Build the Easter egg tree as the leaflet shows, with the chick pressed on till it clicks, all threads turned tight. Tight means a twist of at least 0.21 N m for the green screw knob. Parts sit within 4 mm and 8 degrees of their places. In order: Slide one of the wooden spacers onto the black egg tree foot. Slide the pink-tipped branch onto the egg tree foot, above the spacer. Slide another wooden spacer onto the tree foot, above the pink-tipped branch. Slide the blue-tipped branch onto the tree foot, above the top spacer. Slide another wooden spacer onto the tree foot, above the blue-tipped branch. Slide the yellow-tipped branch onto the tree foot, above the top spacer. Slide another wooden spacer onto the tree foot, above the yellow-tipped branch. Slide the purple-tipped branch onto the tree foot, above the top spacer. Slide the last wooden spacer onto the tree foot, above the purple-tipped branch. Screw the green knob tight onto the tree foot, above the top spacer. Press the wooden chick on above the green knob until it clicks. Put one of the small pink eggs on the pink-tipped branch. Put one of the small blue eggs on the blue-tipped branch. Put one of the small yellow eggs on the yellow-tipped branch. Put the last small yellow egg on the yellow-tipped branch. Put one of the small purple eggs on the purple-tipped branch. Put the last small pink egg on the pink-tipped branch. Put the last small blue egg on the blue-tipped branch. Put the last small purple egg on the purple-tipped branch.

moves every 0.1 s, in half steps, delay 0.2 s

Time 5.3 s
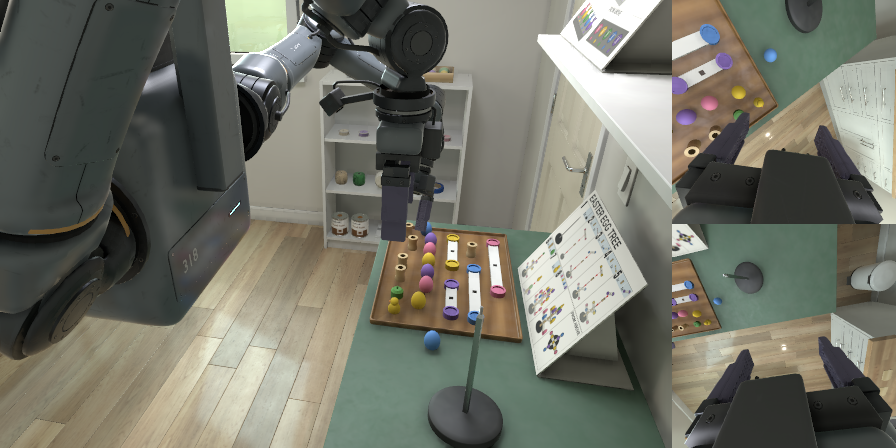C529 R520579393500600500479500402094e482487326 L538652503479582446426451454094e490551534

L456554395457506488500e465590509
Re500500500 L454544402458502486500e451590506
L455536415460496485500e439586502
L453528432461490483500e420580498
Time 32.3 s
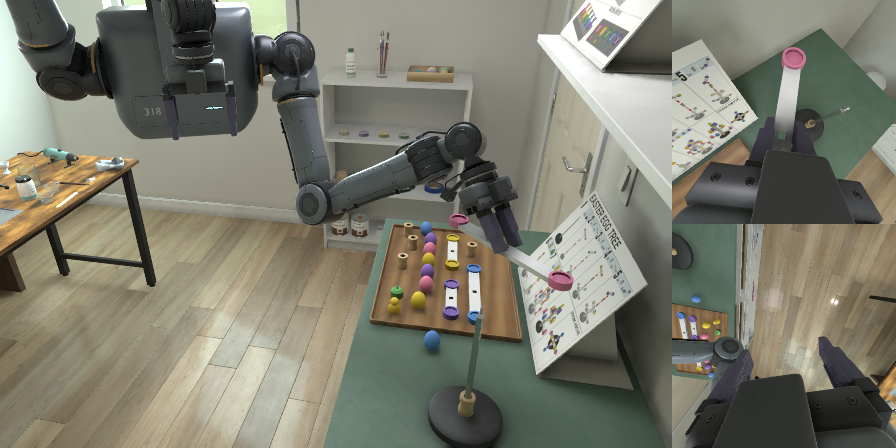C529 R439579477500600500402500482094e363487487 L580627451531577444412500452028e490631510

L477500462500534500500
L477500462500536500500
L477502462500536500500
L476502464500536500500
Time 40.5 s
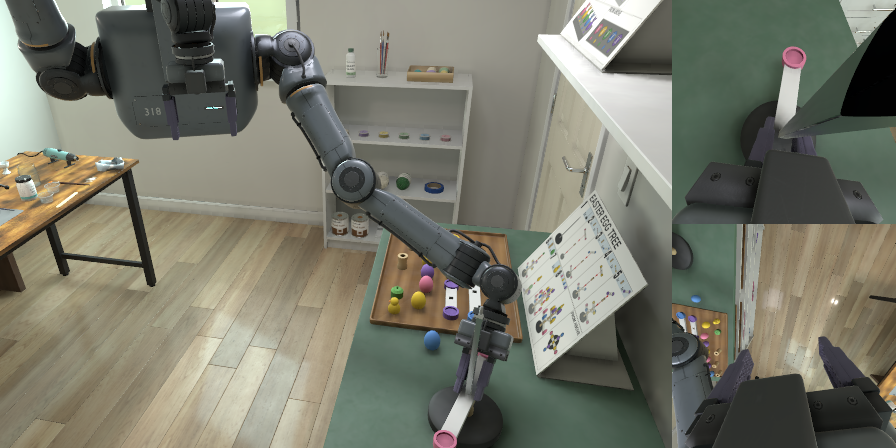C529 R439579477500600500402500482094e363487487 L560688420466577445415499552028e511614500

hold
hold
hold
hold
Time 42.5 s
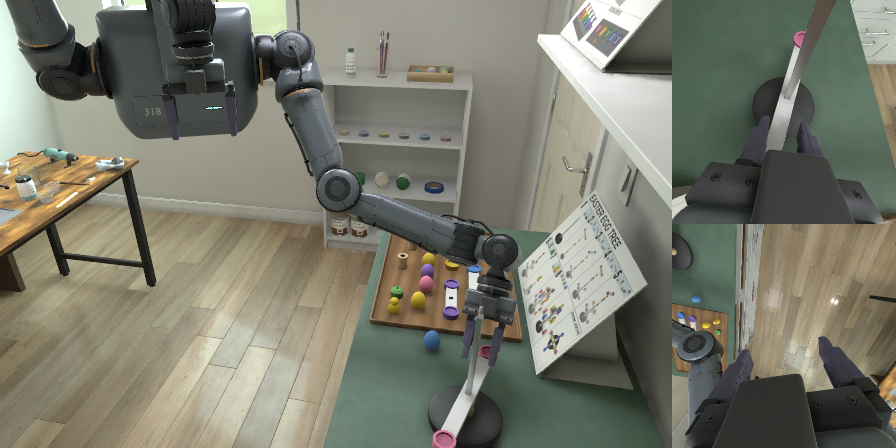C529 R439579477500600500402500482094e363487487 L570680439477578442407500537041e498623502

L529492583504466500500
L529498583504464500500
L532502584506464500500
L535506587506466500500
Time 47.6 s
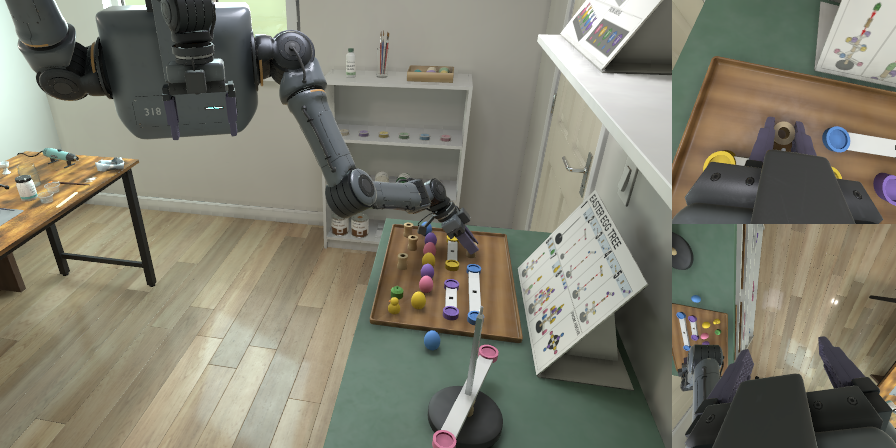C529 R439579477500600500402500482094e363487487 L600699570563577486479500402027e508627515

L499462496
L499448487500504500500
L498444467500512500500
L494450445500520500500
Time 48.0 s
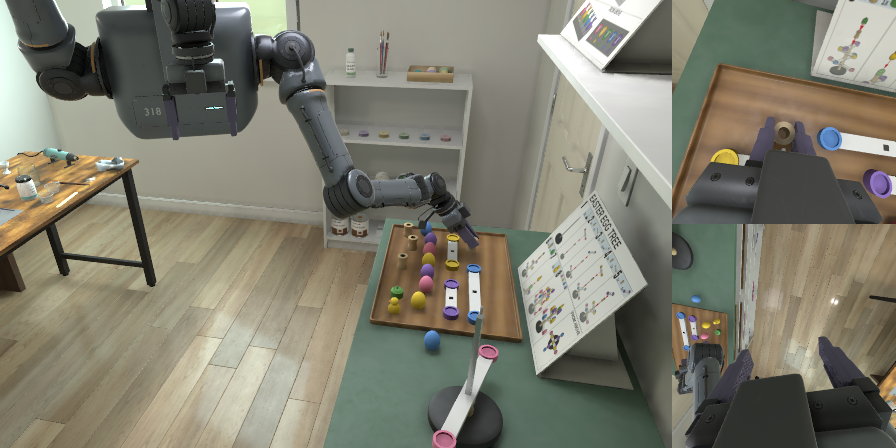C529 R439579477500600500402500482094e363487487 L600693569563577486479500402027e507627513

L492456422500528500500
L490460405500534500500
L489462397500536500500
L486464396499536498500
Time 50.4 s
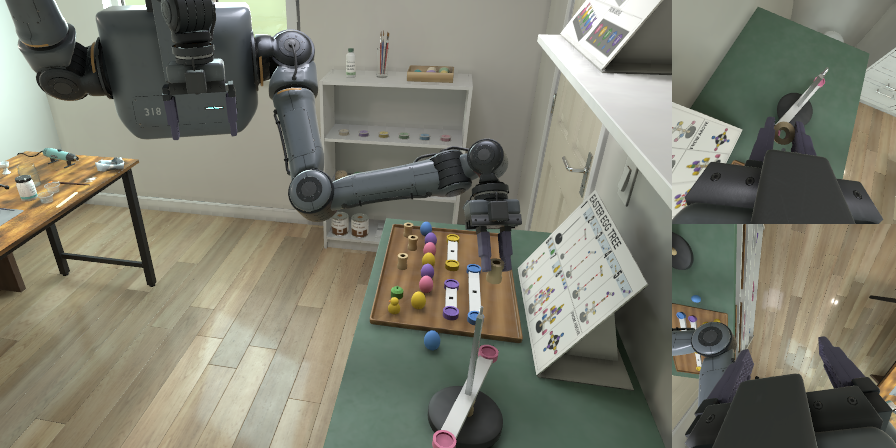C529 R439579477500600500402500482094e363487487 L573636444497577436400500504027e489617493

L459468419498526501500
L463474426498522501500
L469484441500518500500
L477494457500514500500
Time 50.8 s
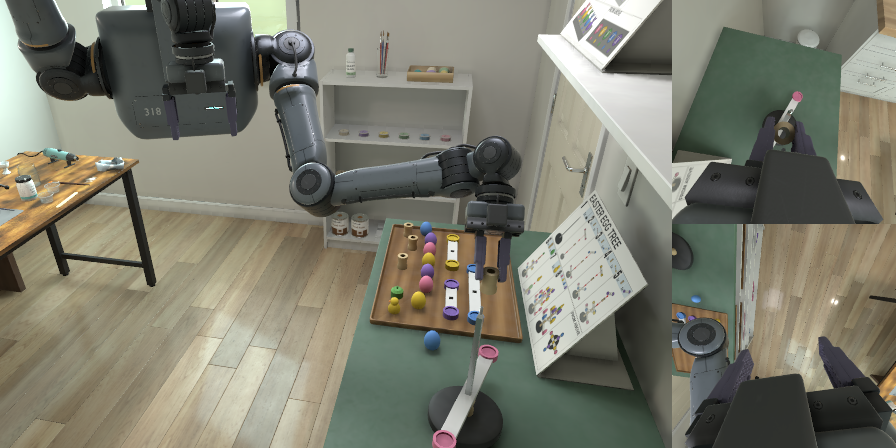C529 R439579477500600500402500482094e363487487 L564629426485577438403500523027e490612488

L488500475
L496502489500504500500
L497502497500502500500
L500500500
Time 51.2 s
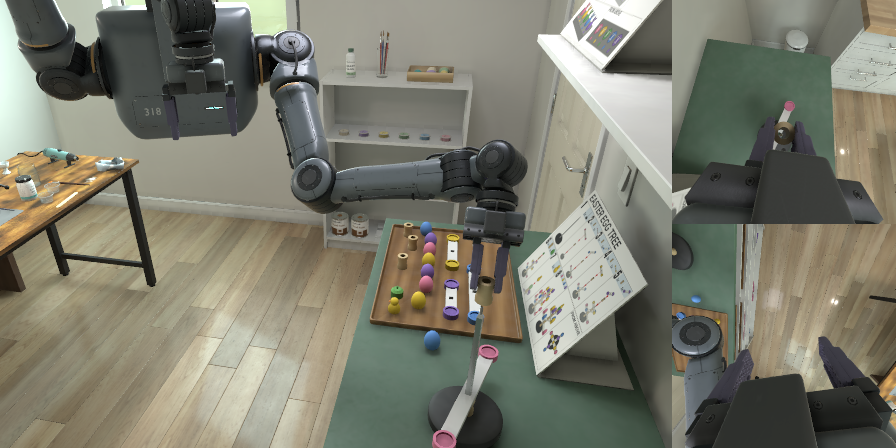C529 R439579477500600500402500482094e363487487 L561628419481577439404499530027e491610487

hold
hold
L501504502
L501508502
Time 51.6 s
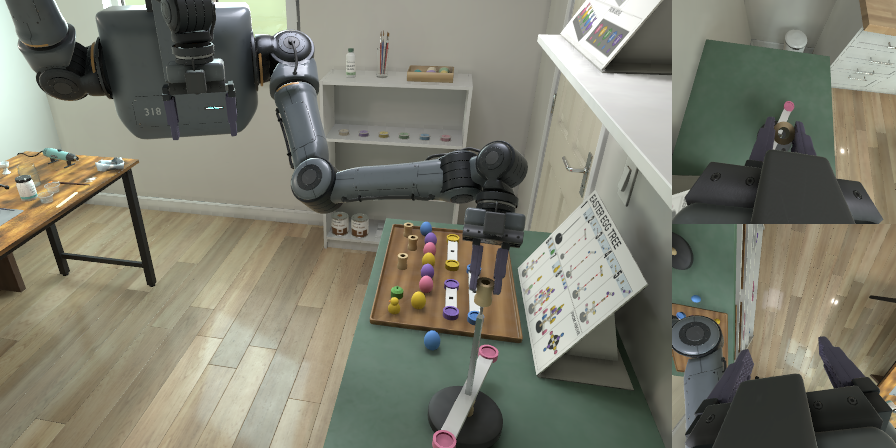C529 R439579477500600500402500482094e363487487 L561628419481577439404500530027e491610487

L499514503
L499522503
L499528503
L501528502
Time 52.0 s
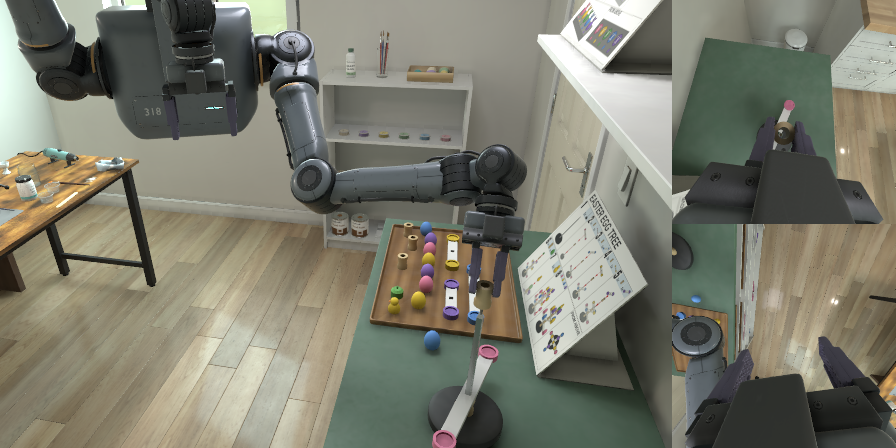C529 R439579477500600500402500482094e363487487 L561631420481577439404500530027e491611487

L500522500
L500518500
L500526500
L498540501
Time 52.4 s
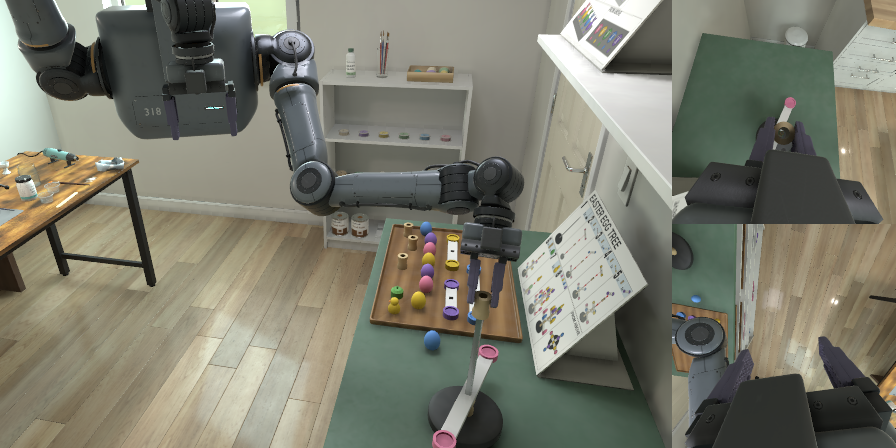C529 R439579477500600500402500482094e363487487 L561636420481577439404500530027e490612489

L498566501
L500588500
L501598502
L500598500
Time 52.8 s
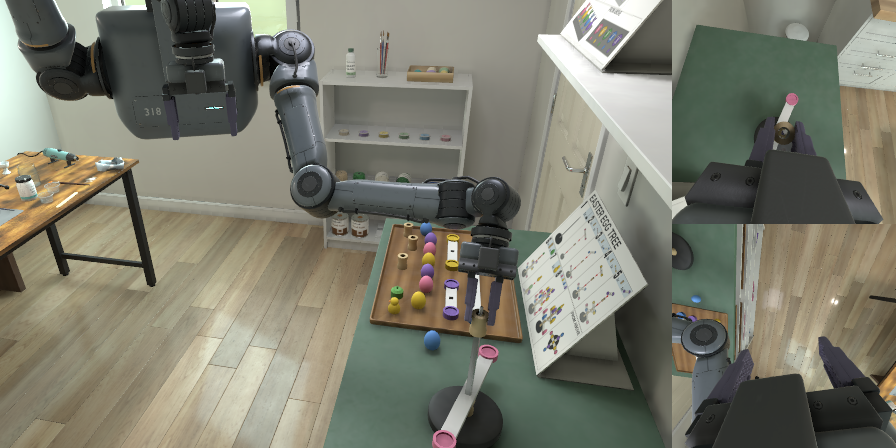C529 R439579477500600500402500482094e363487487 L560650420480577439405499530027e490616492

L500598500
L500592500
L502578499
L501562502e511506511
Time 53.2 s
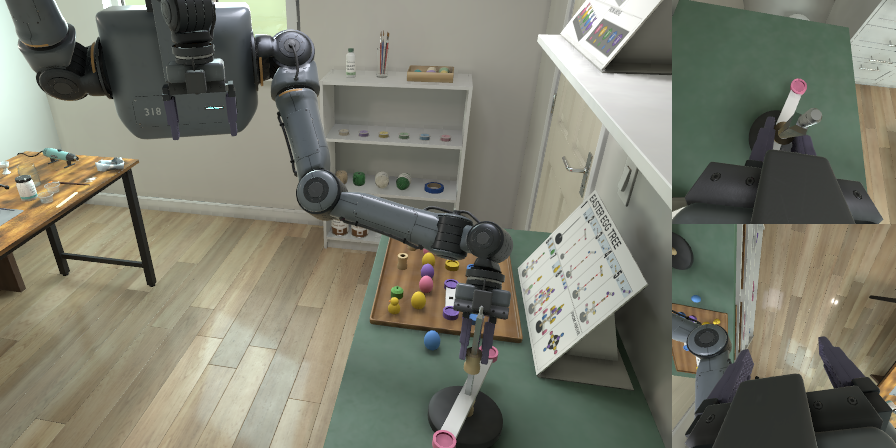C529 R439579477500600500402500482094e363487487 L560672420480577439405499530027e493620497

L501540502
L500522500500500500514
hold
hold
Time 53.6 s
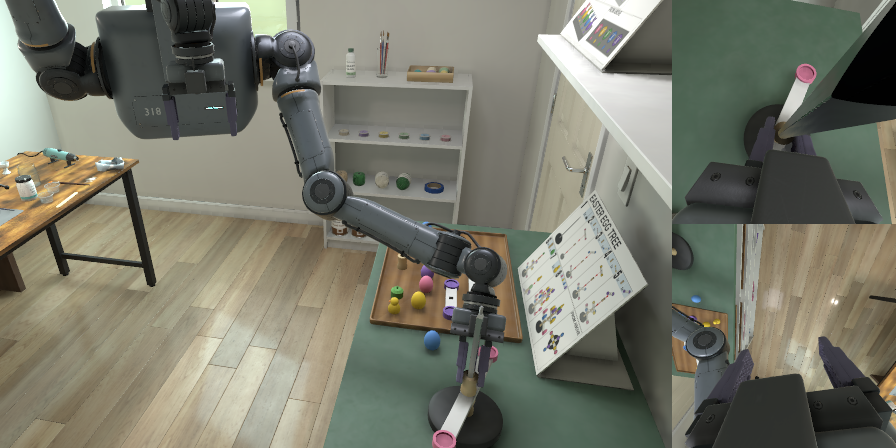C529 R439579477500600500402500482094e363487487 L560682420480576438404499530027e496621499

L500500500
hold
hold
hold
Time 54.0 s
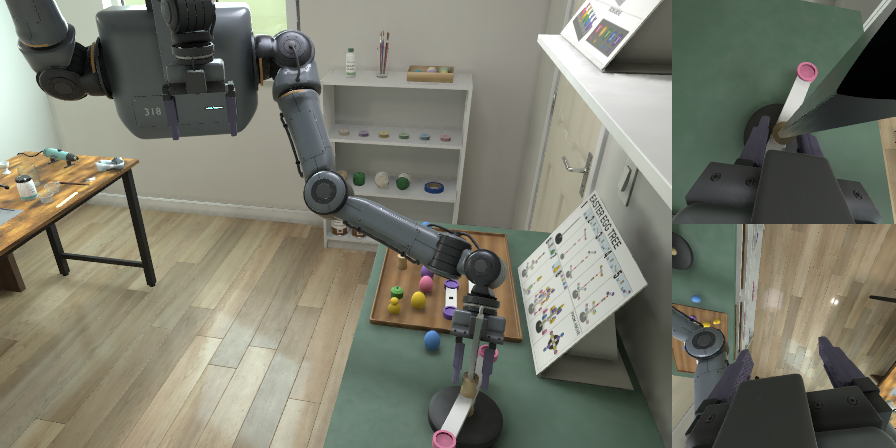C529 R439579477500600500402500482094e363487487 L561682420480576439405499530041e496621499

hold
L503494507
L505490519
L511484534502498499500
L517480551504498499500
L524482568509496496500
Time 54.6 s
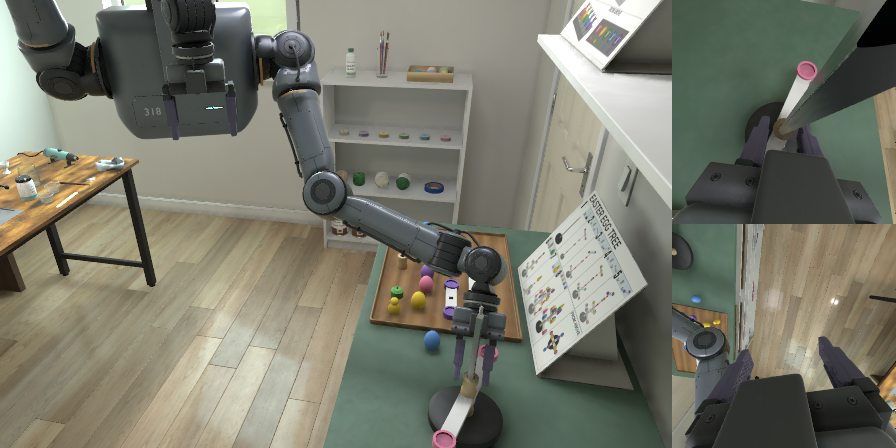C529 R439579477500600500402500482094e363487487 L561680423481577439404500530041e494622499

L529490581514494497500
L533498592516494496500
L536504600516494496500
L533506603512496498500
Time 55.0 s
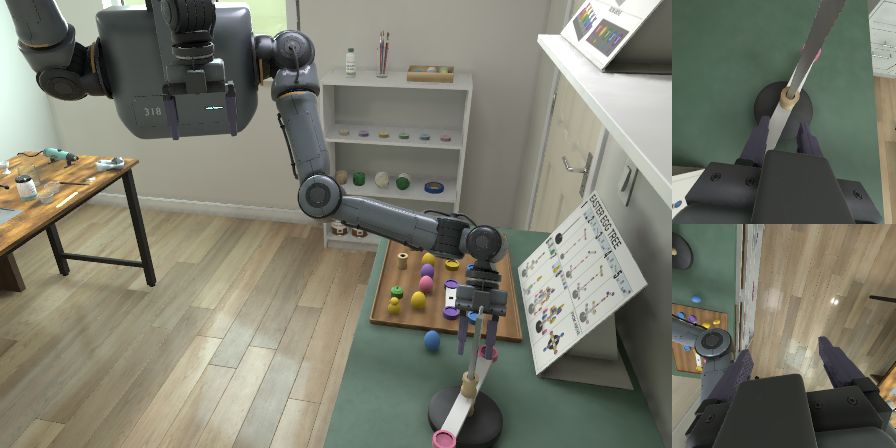C529 R439579477500600500402500482094e363487487 L566677436484581443404500526041e492625502

L528508603508500499500
L528510603504504500500
L528510603500504500500
L529510600496504501500
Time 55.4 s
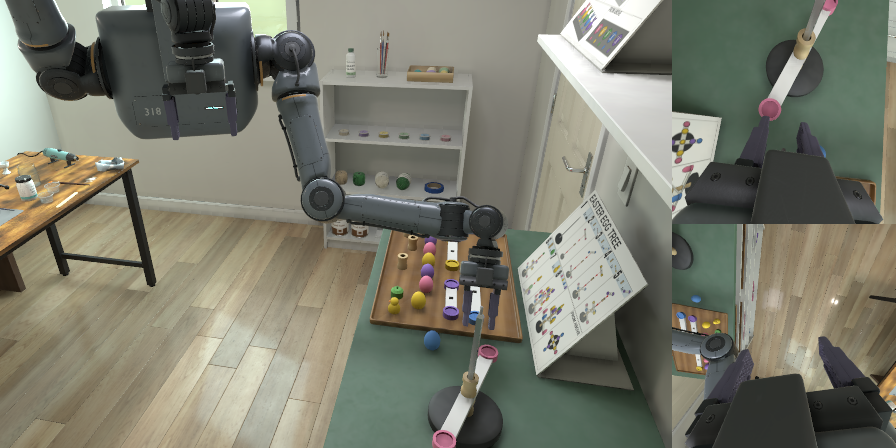C529 R439579477500600500402500482094e363487487 L574679462488586451403500524041e494629508

L529512598496504501500
L531512597494502502500
L529512600494500502500
L528514601493498503500
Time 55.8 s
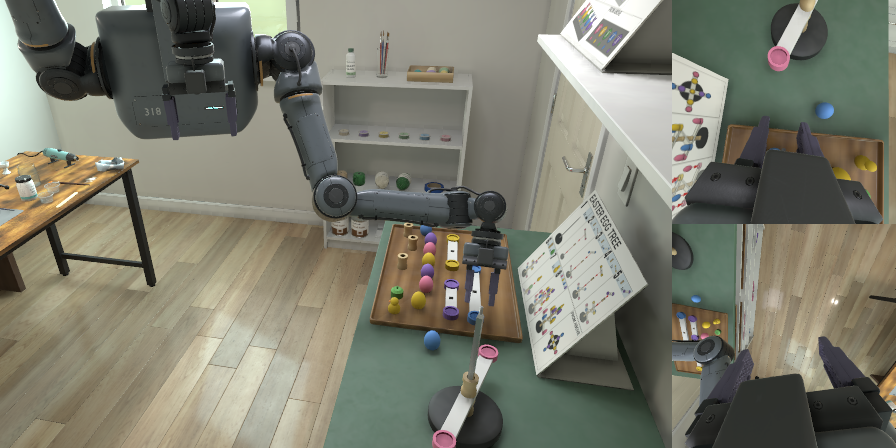C529 R439579477500600500402500482094e363487487 L580681482486585449404500527041e499628510

L524518598493496503500
L520518591492496501500
L516518582490494502500
L513516568493494503500
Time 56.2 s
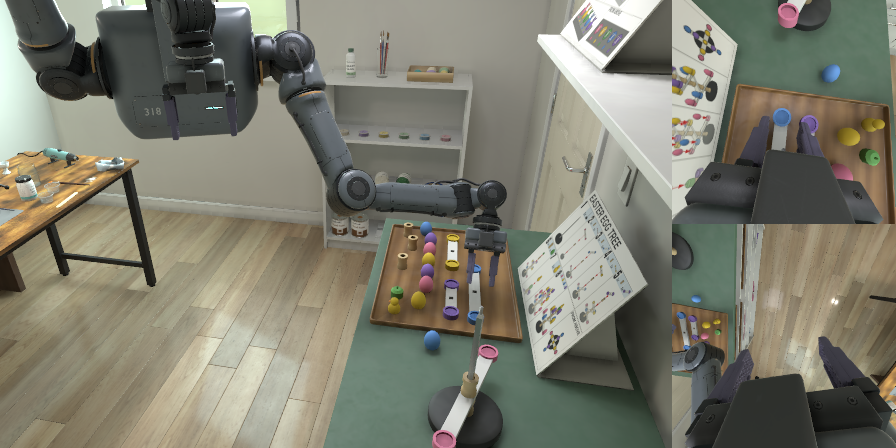C529 R439579477500600500402500482094e363487487 L587684506485581443403500525041e511627517

L509514552494496502500
L506510534496496501500
L503506520
L502502510
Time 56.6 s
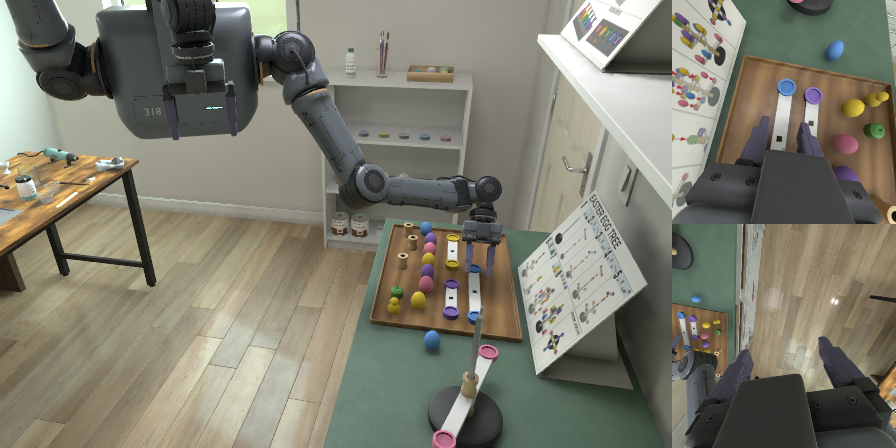C529 R439579477500600500402500482094e363487487 L589688520486577437402500521041e517626523

hold
hold
L499510496
L498522494
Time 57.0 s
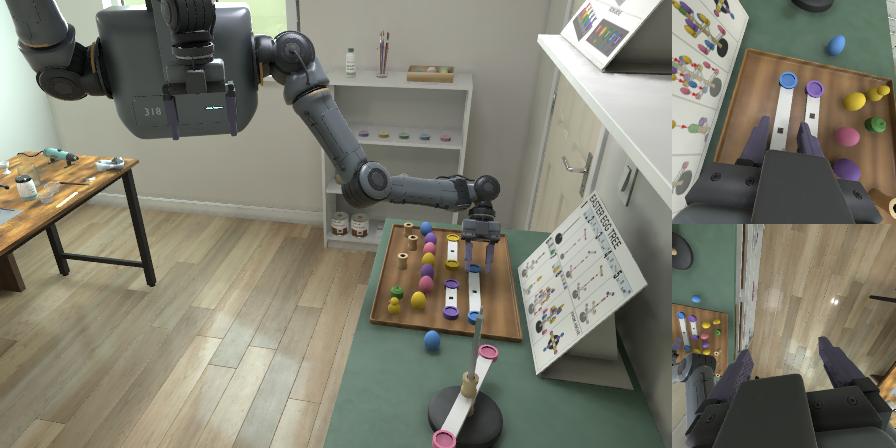C529 R439579477500600500402500482094e363487487 L590688522486577437402500521041e517626524

L497538493
L499550492
L499550492
L497542493
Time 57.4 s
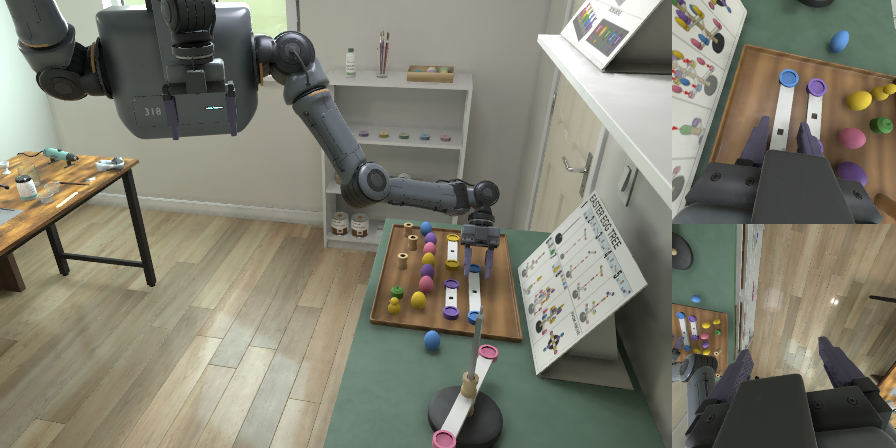C529 R439579477500600500402500482094e363487487 L589693521486577437402499521041e517628526

L498530494
L499518498
hold
hold
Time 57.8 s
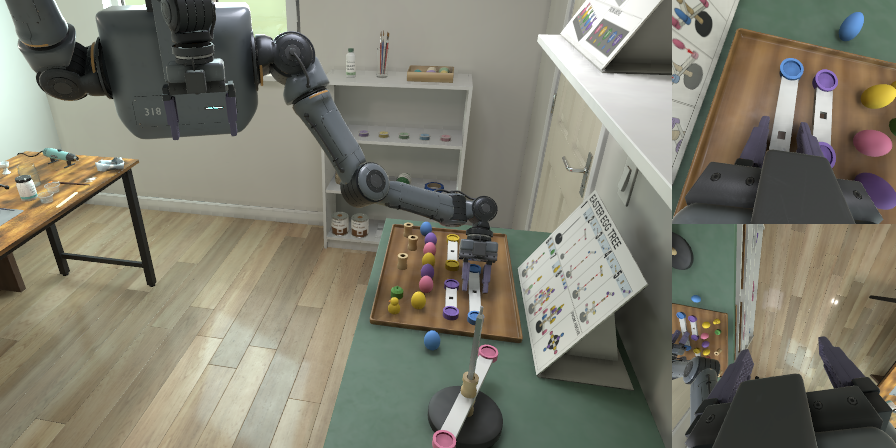C529 R439579477500600500402500482094e363487487 L589703519486577437402499521041e517629531

L499500498500500500472
hold
hold
L500502500
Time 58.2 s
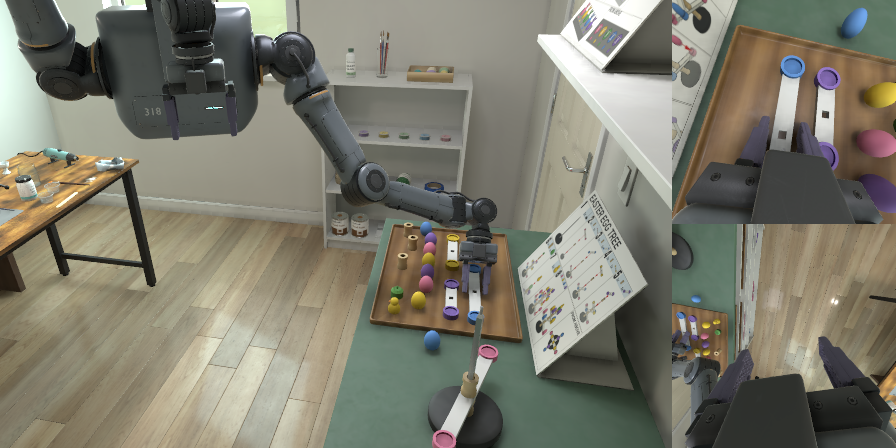C529 R439579477500600500402500482094e363487487 L589703519486577437402500521041e517629531

hold
hold
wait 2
L500492500
L500480500
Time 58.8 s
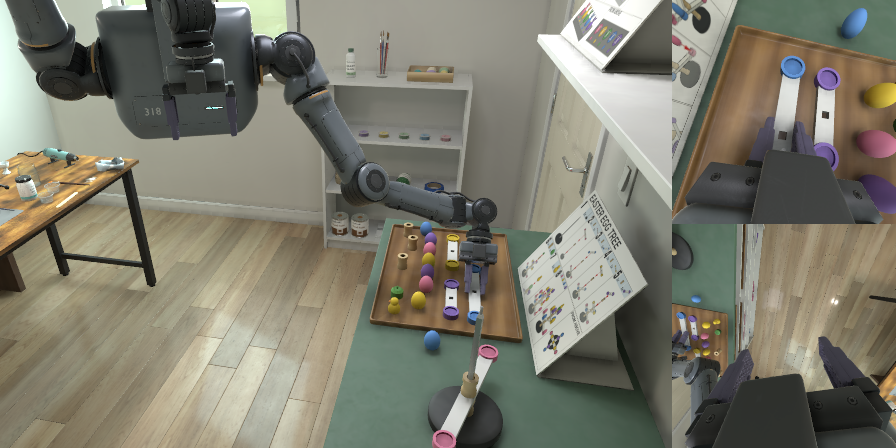C529 R439579477500600500402500482094e363487487 L589703519486577437402499521028e517629531

L500460496
L500446489500498500500
L498440473500494500500
L496440455498488501500
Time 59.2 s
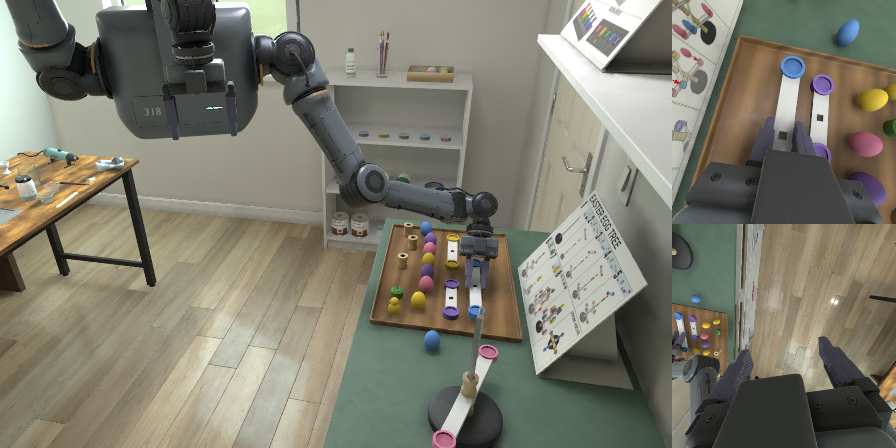C529 R439579477500600500402500482094e363487487 L589695518487577437402500520028e515628525

L494442434498484501500
L493444419500482500500
L493444413500480500500
L493444413498478501500
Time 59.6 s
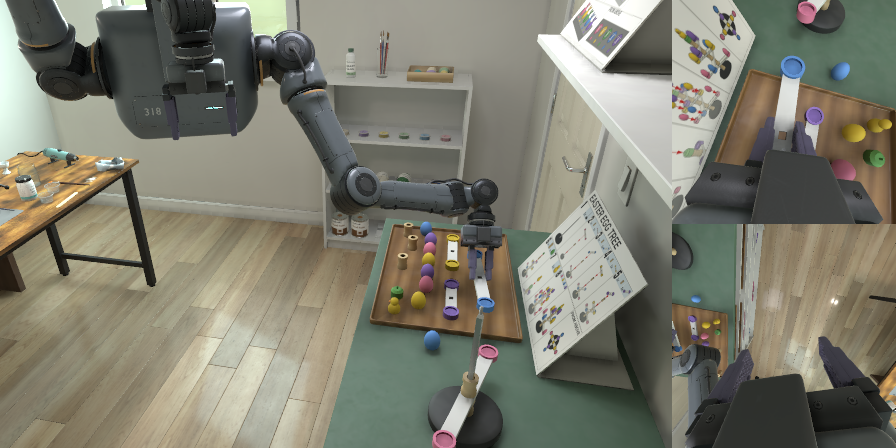C529 R439579477500600500402500482094e363487487 L588682505495577436400500508028e508625511

L493444415498476501500
L494444417500476500500
L496442416500476500500
L497440418500474500500
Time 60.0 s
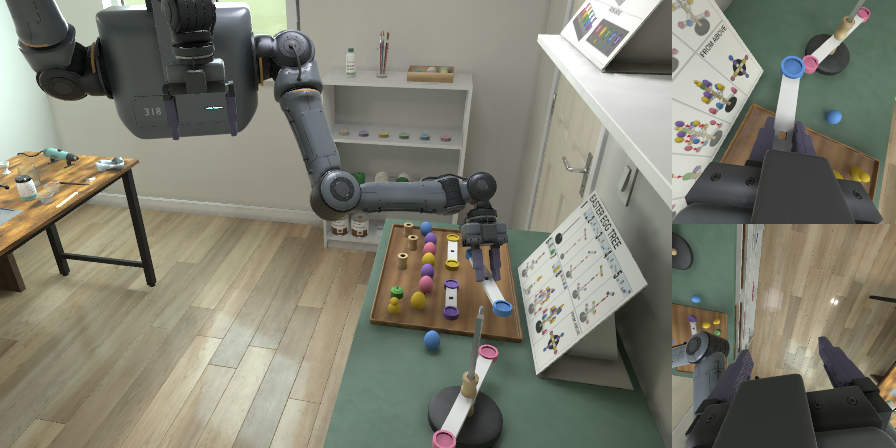C529 R439579477500600500402500482094e363487487 L586670486506577436400500490028e496623501

L495440419499474498500
L491442420497472499500
L487442421498470501500
L485440420500470500500
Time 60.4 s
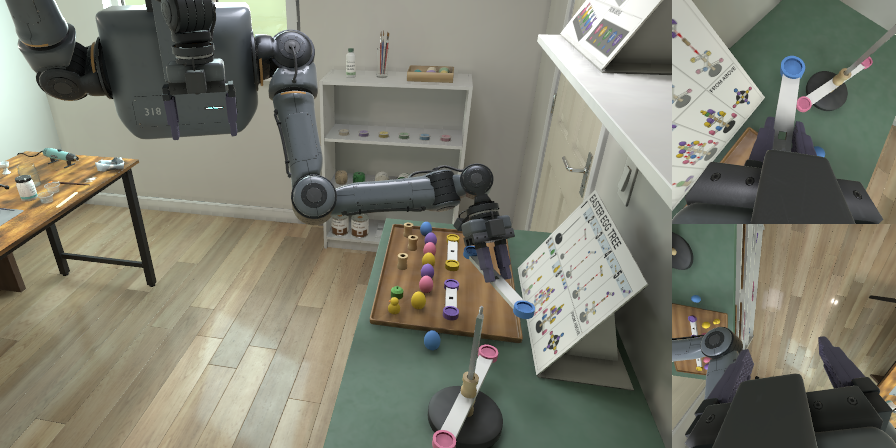C529 R439579477500600500402500482094e363487487 L585658469518577439404500473028e487624500

L481440422499468498500
L476442421497468499500
L469446420498468501500
L465450419498468501500
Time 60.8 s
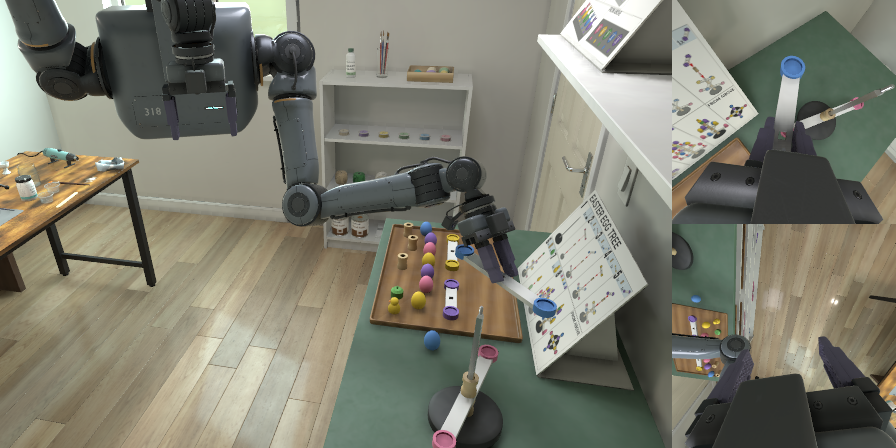C529 R439579477500600500402500482094e363487487 L580643450534577446415500447028e485634514

L459458421500468500500
L455466421500468500500
L455474427500470500500
L457482437498472501500
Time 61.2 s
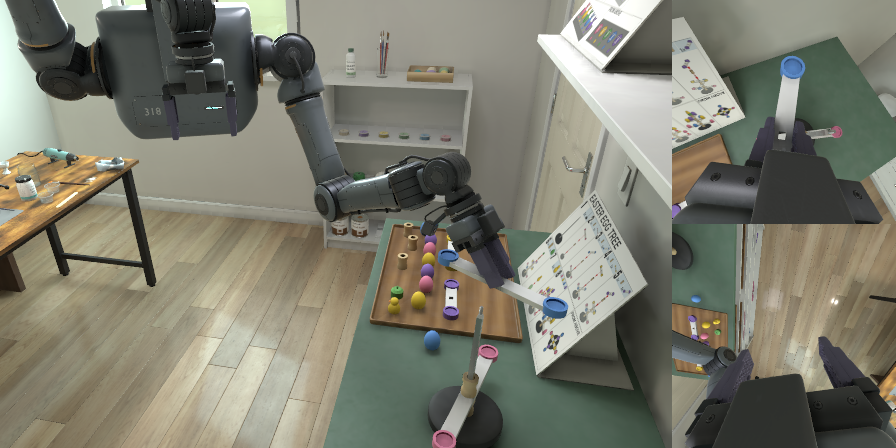C529 R439579477500600500402500482094e363487487 L573635435546577455430500429028e500635524

L464492451498478501500
L475498462500484500500
L485502478501490502500
L494502489
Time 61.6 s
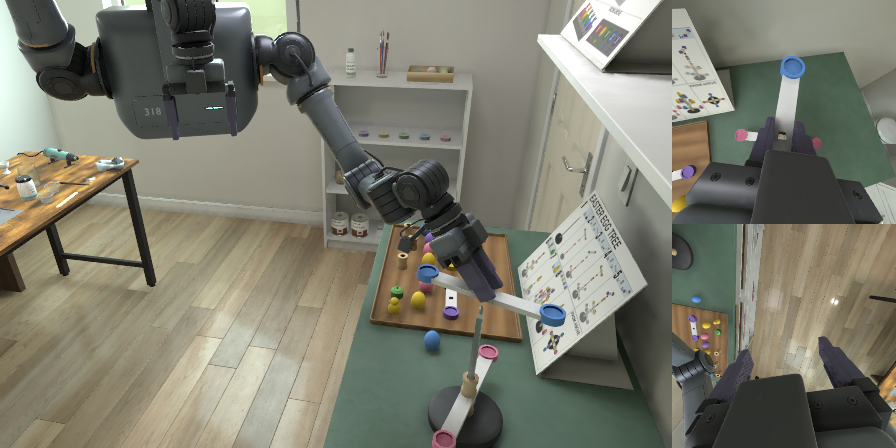C529 R439579477500600500402500482094e363487487 L564632421555576466446500416028e519623520

L497502497500500500500
hold
hold
L501502502
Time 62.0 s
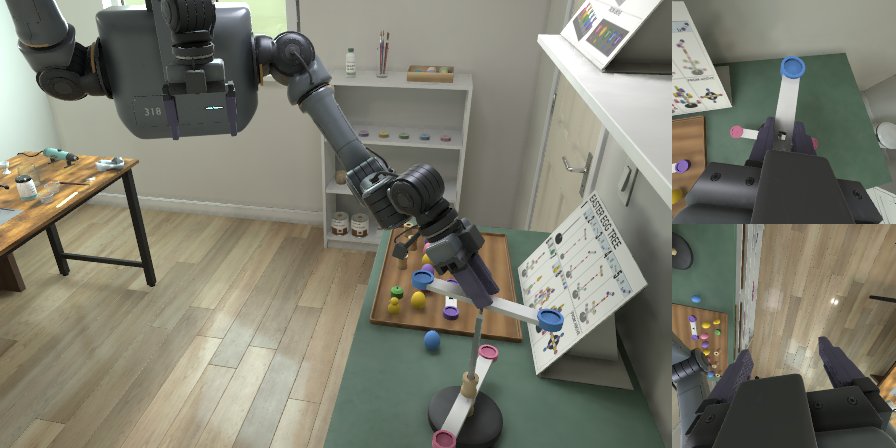C529 R439579477500600500402500482094e363487487 L563632420555577467448500415028e519622519

L499508503
L499516503
L501522502500498500500
L501526502
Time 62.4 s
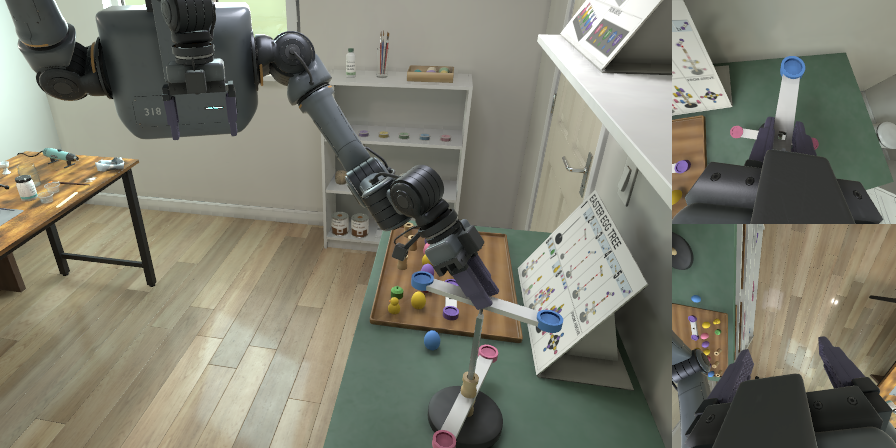C529 R439579477500600500402500482094e363487487 L563634420555577466448500415028e519623519

L501526502e485510499
L498522501
L497520499
L500530500
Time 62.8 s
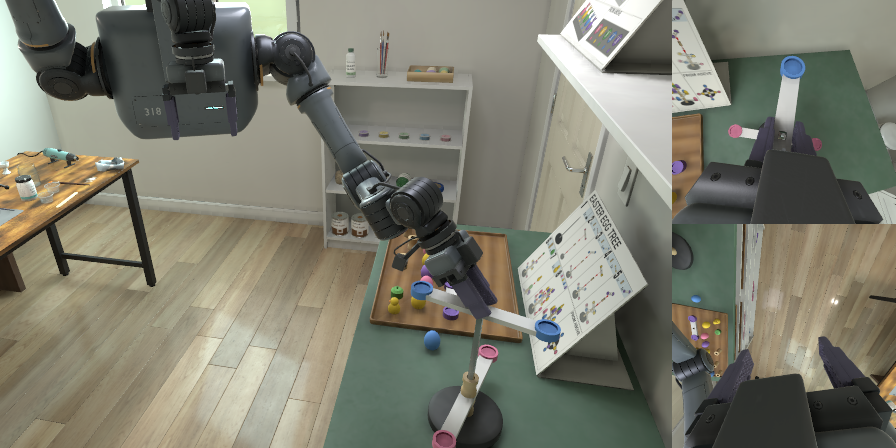C529 R439579477500600500402500482094e363487487 L563639421555577467448500414028e516625519

L498548501
L498570501
L498588501
L498596501
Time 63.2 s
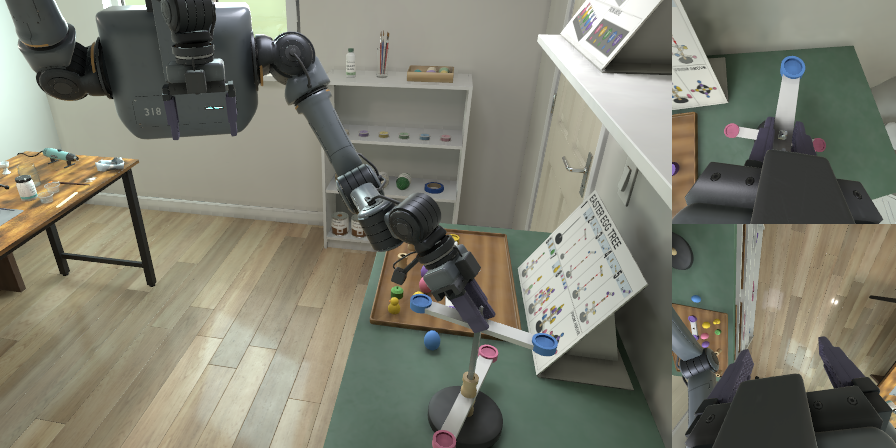C529 R439579477500600500402500482094e363487487 L564650420555577467449500414028e511628520

L500592500
L500580500
L499562498
L500538500
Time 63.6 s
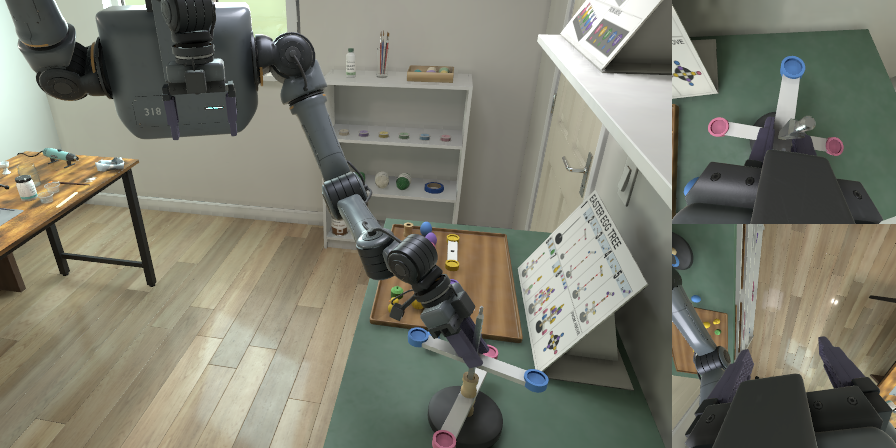C529 R439579477500600500402500482094e363487487 L564668420555577467449500414028e504632521

L500518500500502500513
L500508500
hold
hold
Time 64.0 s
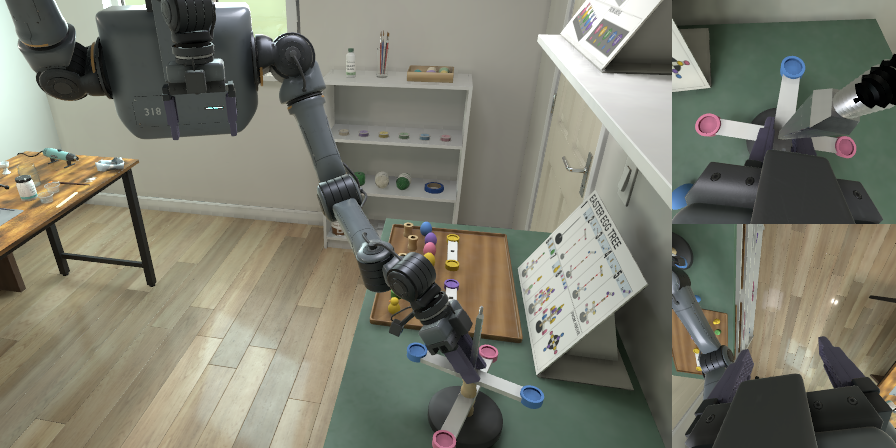C529 R439579477500600500402500482094e363487487 L564676420555577467448500415033e501633521

hold
hold
L493494503
L483488511
L472484523
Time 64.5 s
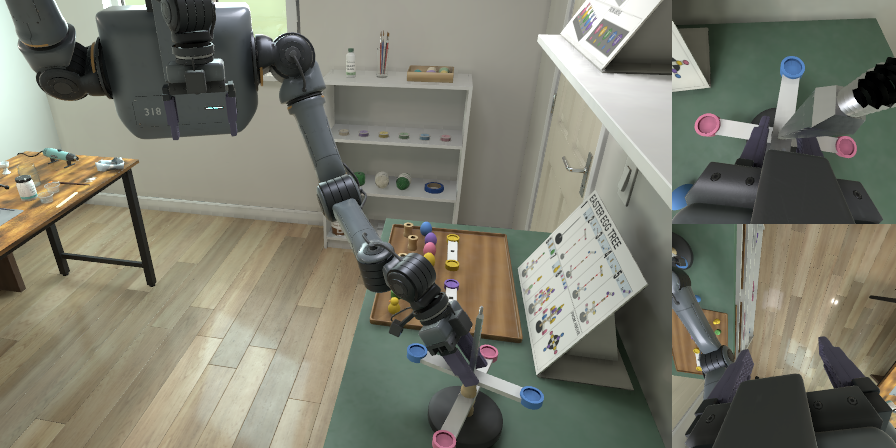C529 R439579477500600500402500482094e363487487 L563675421555577467448500415041e501633521

L469480535499502498500
L473484553499508496500
L482494571497514497500
L494502586496518495500
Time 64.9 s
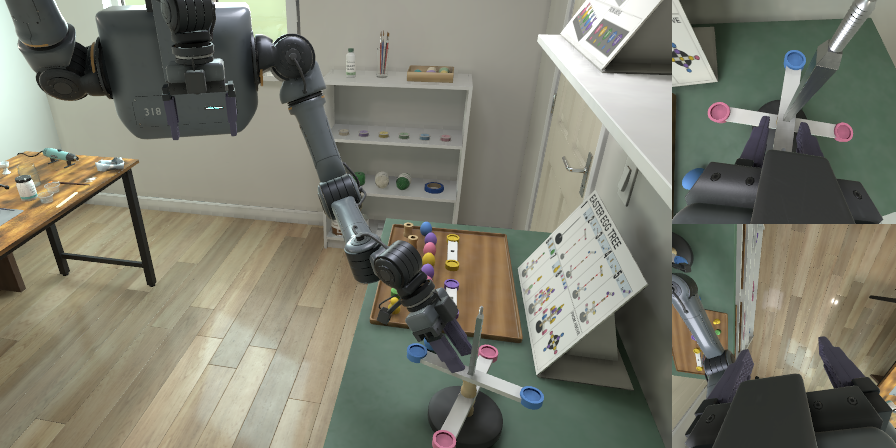C529 R439579477500600500402500482094e363487487 L557671428555576464446500416041e501637532

L502506595495522493500
L504508601495524493500
L500510603494526496500
L499510603494528496500e418504587
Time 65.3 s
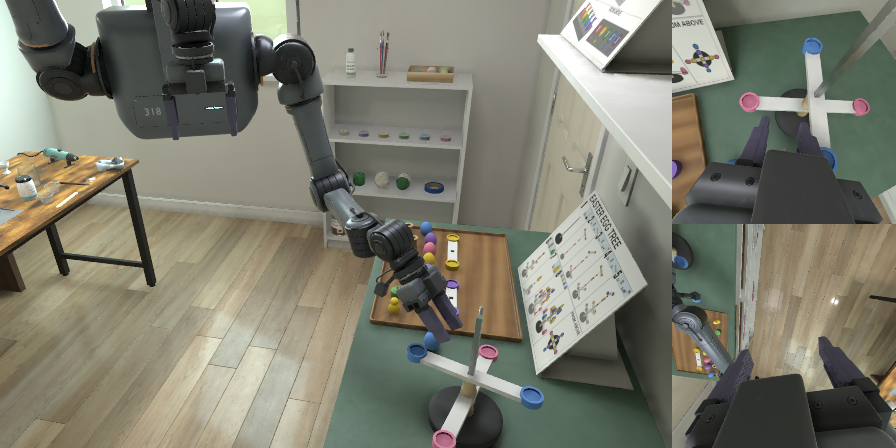C529 R439579477500600500402500482094e363487487 L556672449551572453433500426041e491643556

L497510604496528495500e436494578
L492510603497530497500e457488572
L487510601497532499500
L485508602497534499500
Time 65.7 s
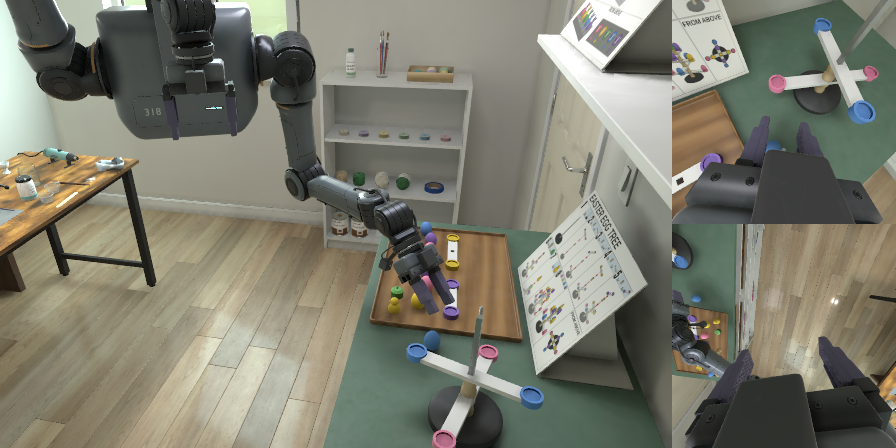C529 R439579477500600500402500482094e363488487 L555674472542569441418500442041e476642574

L487506601498534501500
L488504603499532503500
L488502603498532501500
L488502603498530501500
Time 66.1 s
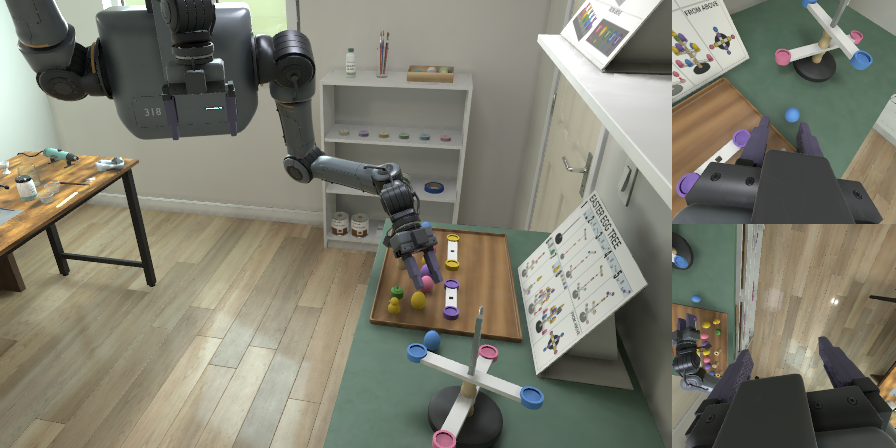C529 R439579477500600500402500482094e363488487 L553675493529568433408501461041e476637588

L490502602501526502500
L490506602501522502500
L488512603500520500500
L488518603500516500500e488462541
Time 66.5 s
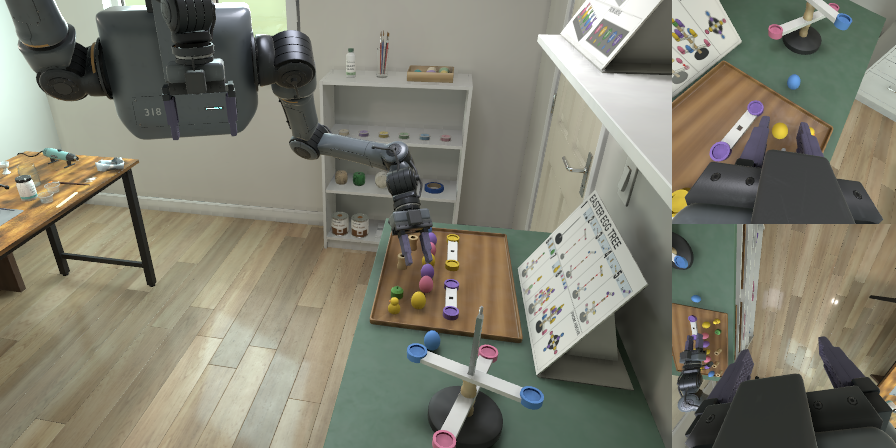C529 R439579477500600500402500482094e363488487 L550675519512568428401500483041e479624609

L489522600503510501500
L489524594503506501500
L488524586502506499500
L490520570
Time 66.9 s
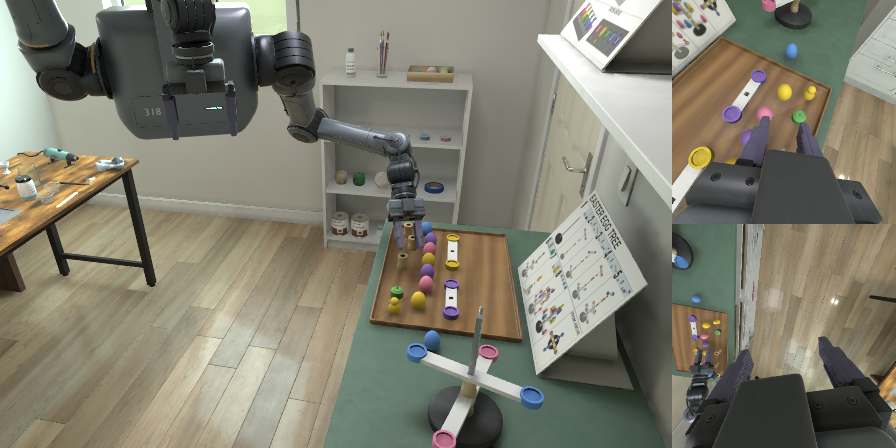C529 R439579477500600500402500482094e363488487 L547679539506569428400500492041e477617615

L493516554501502502500
L496512536501502502500
L498506522
L497502510
